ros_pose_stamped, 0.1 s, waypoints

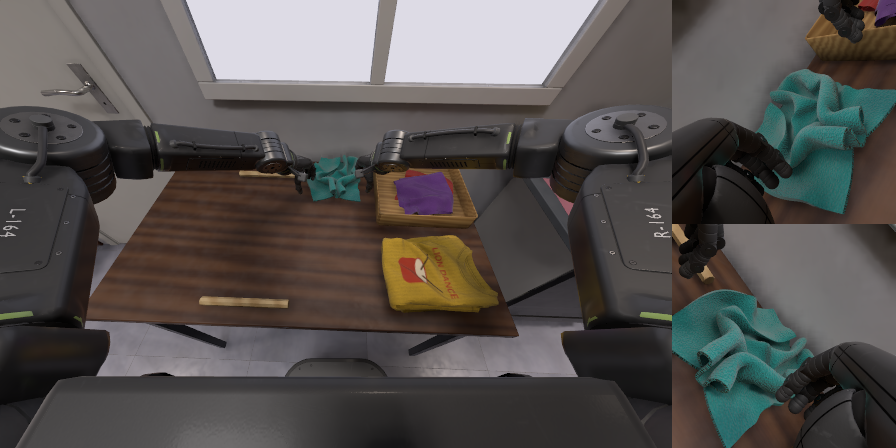R 618 -81 873, 2 1 -100, 95 31 3, 50, tips 12 8 105, 18 70 105, 4 70 105, -11 71 103, -24 73 92. L 620 91 865, 3 -1 -100, -90 44 -3, 50, tips 13 -8 104, 18 -70 105, 4 -71 105, -11 -71 102, -23 -73 92. Base. Head 0 54. Camera 128 0 1338, 59 0 -81, 0 -100 0
right_pose: {position: {x: 0.6180, y: -0.0809, z: 0.8728}, orientation: {x: 0.585, y: 0.811, z: 0.012, w: 0.006}}
right_gripper: {position: 0.0497}
right_thumb: {thumb_x: 0.0124, thumb_y: 0.0082, thumb_z: 0.1046}
right_index: {index_x: 0.0178, index_y: 0.0705, index_z: 0.1054}
right_middle: {middle_x: 0.0036, middle_y: 0.0704, middle_z: 0.1053}
right_ring: {ring_x: -0.0108, ring_y: 0.0712, ring_z: 0.1025}
right_little: {little_x: -0.0235, little_y: 0.0727, little_z: 0.0919}
left_pose: {position: {x: 0.6196, y: 0.0911, z: 0.8647}, orientation: {x: -0.529, y: 0.848, z: -0.012, w: 0.008}}
left_gripper: {position: 0.0500}
left_thumb: {thumb_x: 0.0126, thumb_y: -0.0081, thumb_z: 0.1044}
left_index: {index_x: 0.0179, index_y: -0.0704, index_z: 0.1051}
left_middle: {middle_x: 0.0036, middle_y: -0.0709, middle_z: 0.1048}
left_ring: {ring_x: -0.0108, ring_y: -0.0713, ring_z: 0.1025}
left_little: {little_x: -0.0227, little_y: -0.0732, little_z: 0.0915}
base: {forward: 0.0000, left: 0.0000, turn_left: 0.000}
head: {pan: 0.002, tilt: 0.941}

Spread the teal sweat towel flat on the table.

right_pose: {position: {x: 0.6527, y: -0.0607, z: 0.8098}, orientation: {x: 0.578, y: 0.816, z: 0.019, w: 0.015}}
right_gripper: {position: 0.0493}
right_thumb: {thumb_x: 0.0126, thumb_y: 0.0079, thumb_z: 0.1046}
right_index: {index_x: 0.0178, index_y: 0.0706, index_z: 0.1054}
right_middle: {middle_x: 0.0036, middle_y: 0.0703, middle_z: 0.1052}
right_ring: {ring_x: -0.0108, ring_y: 0.0710, ring_z: 0.1025}
left_pose: {position: {x: 0.6535, y: 0.0592, z: 0.8088}, orientation: {x: -0.544, y: 0.839, z: -0.013, w: 0.009}}
left_gripper: {position: 0.0498}
left_thumb: {thumb_x: 0.0127, thumb_y: -0.0077, thumb_z: 0.1044}
left_index: {index_x: 0.0179, index_y: -0.0708, index_z: 0.1060}
left_middle: {middle_x: 0.0036, middle_y: -0.0708, middle_z: 0.1048}
left_ring: {ring_x: -0.0108, ring_y: -0.0711, ring_z: 0.1024}
left_little: {little_x: -0.0228, little_y: -0.0732, little_z: 0.0915}
base: {forward: 0.0000, left: -0.0002, turn_left: 0.000}
head: {pan: 0.004, tilt: 0.940}
